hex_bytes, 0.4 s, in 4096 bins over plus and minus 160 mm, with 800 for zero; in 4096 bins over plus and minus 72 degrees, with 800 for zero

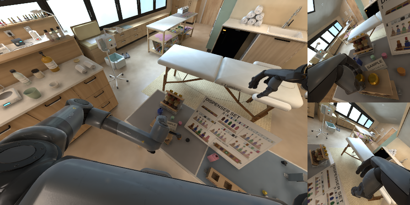R 464 332 323, 0 100 1, 8 0 100, 40, tips 16 19 124, 26 75 124, 6 75 125, -13 40 67. L 58 624 277, 1 100 1, -12 1 -99, 24, tips 17 -26 124, 25 -67 125, 6 -67 125, -13 -40 67. Base. Camera 1649, 0 79 61, 100 0 0

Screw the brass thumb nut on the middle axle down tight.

80080080080080080094B8008008008008008008008008008008008007F88057F87FE802951EDE80E7557D87FC85C7F18008507E98018007D5800800800
